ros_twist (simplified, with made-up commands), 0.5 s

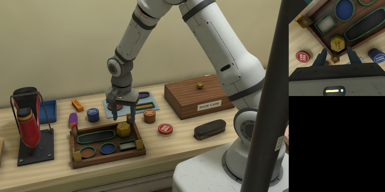R 502 201 82, 0 0 -100, 66 75 0, 59. Base. Camera -360 538 769, 75 -37 -54, -46 -89 -2

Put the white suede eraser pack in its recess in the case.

twist: {linear: {x: 0.072, y: -0.236, z: 0.080}, angular: {x: -0.01, y: 0.01, z: 0.16}}
gripper: {position: 0.075}
cmd_vel: {linear: {x: 0.000, y: 0.000}, angular: {z: 0.000}}
